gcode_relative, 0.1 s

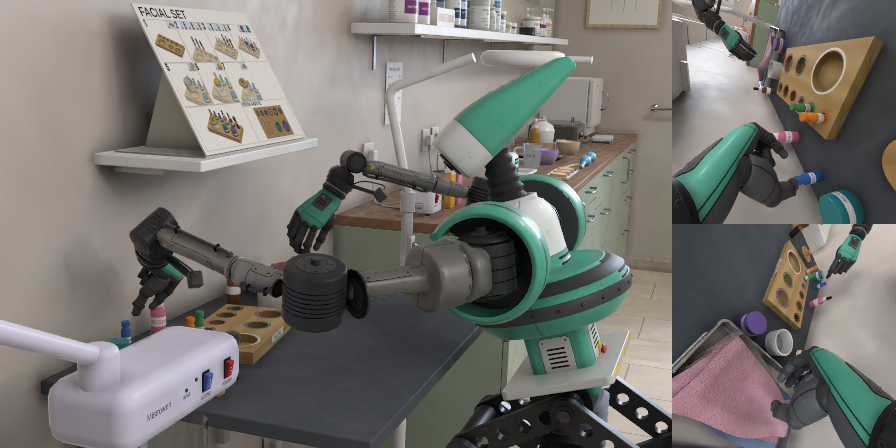R 615 -261 892, 34 -28 -90, 25 95 -20, 26, tips 15 26 124, 21 68 125, 4 67 125, -13 67 122, -27 70 109. L 710 262 875, 57 -3 -82, 5 100 0, 19, tips 15 -23 124, 16 -71 126, 6 -44 74, -10 -40 66, -22 -39 59. Base. Camera -240 1652 1343, 38 -91 -18, -92 -39 2

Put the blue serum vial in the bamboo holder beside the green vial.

T2 G91 G1 X3.8 Y1.7 Z-4.8 A0.2 B0.4 C-1.8 S18.2
